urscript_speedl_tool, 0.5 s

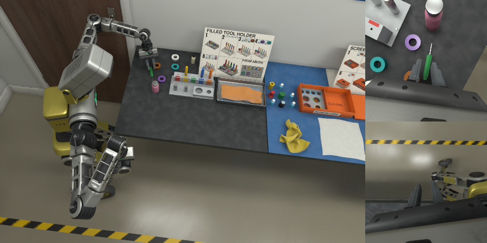R -203 1205 458, 0 100 0, -99 0 -13, 25. L -117 1324 1143, 18 91 -38, -98 14 -14, 25. Base. Camera 1387, 5 87 49, 100 -6 0

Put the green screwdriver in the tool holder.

speedl(in_tool([0.000, 0.000, 0.000, 0.00, 0.00, 0.00]), a=5) # right
rq_move(198) # right
speedl(in_tool([-0.020, 0.009, 0.052, 0.01, 0.04, -0.03]), a=5) # left
rq_move(197) # left
set_base([0.000, 0.000, 0.000])
